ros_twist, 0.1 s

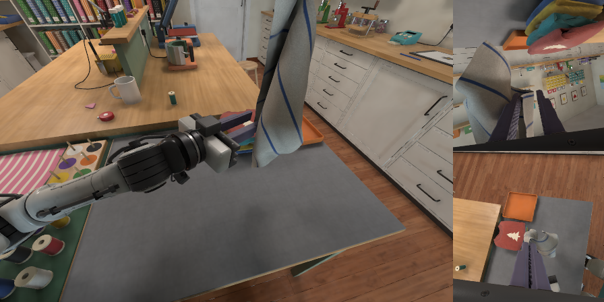R 448 -80 1260, 33 -24 -91, -92 -31 -25, 2. L 485 -65 1019, 67 -73 -14, 74 67 4, 32. Base. Head 0 46. Camera 151 0 1257, 70 0 -72, 0 -100 0

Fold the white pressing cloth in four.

right_twist: {linear: {x: 0.000, y: 0.000, z: 0.000}, angular: {x: 0.00, y: 0.00, z: 0.00}}
right_gripper: {position: 0.000}
left_twist: {linear: {x: 0.005, y: -0.005, z: 0.000}, angular: {x: 0.00, y: 0.00, z: 0.00}}
left_gripper: {position: 0.032}
cmd_vel: {linear: {x: 0.000, y: 0.000}, angular: {z: 0.00}}
head: {pan: 0.00, tilt: 0.00}
